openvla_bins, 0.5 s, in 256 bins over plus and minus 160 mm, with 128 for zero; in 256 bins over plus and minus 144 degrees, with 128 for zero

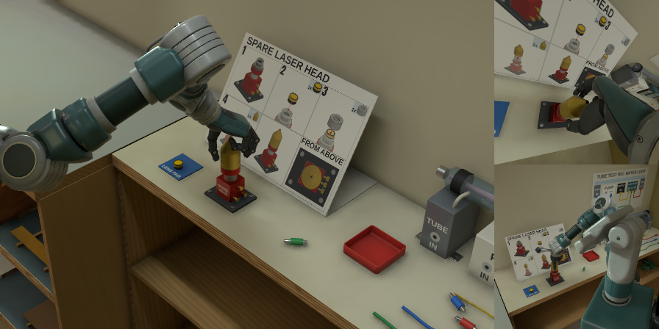R -37 -27 1879, -2 79 61, 94 -19 28, 55, tips 15 12 124, 23 82 125, 6 82 125, -10 40 66, -22 39 59. Base. Camera 1222, 1 -80 -59

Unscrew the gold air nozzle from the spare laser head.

128 129 127 128 117 120 73 129 141 127 127 119 127 128 120 127 128 128 127 128 129 127 128 128 128
